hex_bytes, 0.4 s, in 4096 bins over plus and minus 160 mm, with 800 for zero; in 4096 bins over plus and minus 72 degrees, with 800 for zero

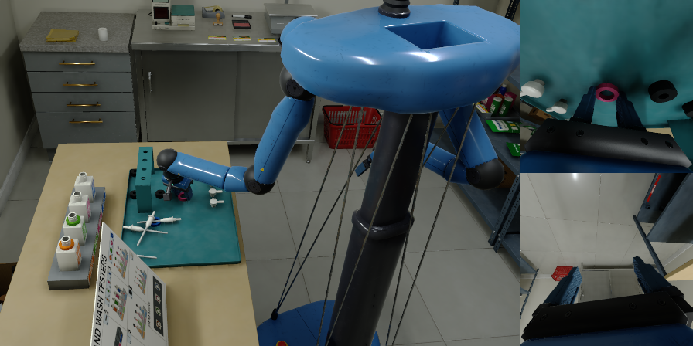R 479 1031 1510, -22 85 47, -90 0 -43, 94. L -200 1138 1437, 16 91 38, -92 0 38, 38. Base. Camera 1160, 4 58 81, 100 -7 0

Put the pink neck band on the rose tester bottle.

80080080080080080000073D84C5867F28007E6FF3800800800
